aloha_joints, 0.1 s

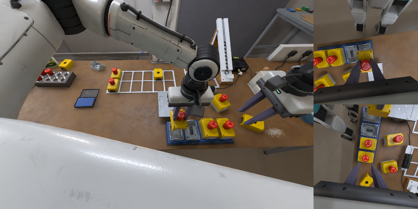R joints 72 63 -65 119 88 -101 -51, 392 -285 177, 0 1 -100, 97 24 0, 43. L joints 105 4 -107 102 103 -73 -72, 351 -39 141, -1 1 -100, -25 97 1, 35. Torso joints 369. Base. Head 13 57. Camera 138 15 544, 53 12 -84, 22 -98 0
[1.834, 0.077, -1.864, 1.781, 1.794, -1.266, -1.257, 0.27, 1.265, 1.108, -1.134, 2.074, 1.529, -1.770, -0.886, 0.34, 0.369, 0.000, 0.000, 0.000, 0.218, 1.000]

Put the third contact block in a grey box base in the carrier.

[1.817, -0.071, -1.854, 1.674, 1.806, -1.254, -1.218, 0.20, 1.245, 1.184, -1.127, 2.028, 1.519, -1.747, -1.005, 0.34, 0.369, 0.000, 0.000, 0.000, 0.218, 0.999]
